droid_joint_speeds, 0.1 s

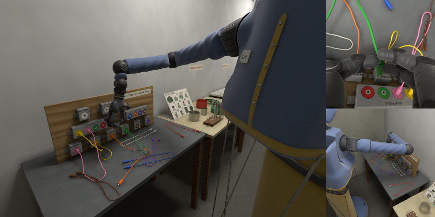R joints 58 71 -68 111 -74 -15 70, 673 -477 194, 19 9 -98, 56 81 18, 0, tips 0 -14 159, 15 3 160, -15 13 161. Torso joints 881. Base. Camera 501 461 610, -13 -94 -31, -99 13 0

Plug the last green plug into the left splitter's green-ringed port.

[0.10, -0.33, -0.05, -0.43, -0.01, -0.19, 0.50, 1.00, 0.000, 0.010, -0.010, 0.000, 0.000, 0.000, 0.000, -0.011, 0.000, 0.006, 0.000, 0.000, 0.00]
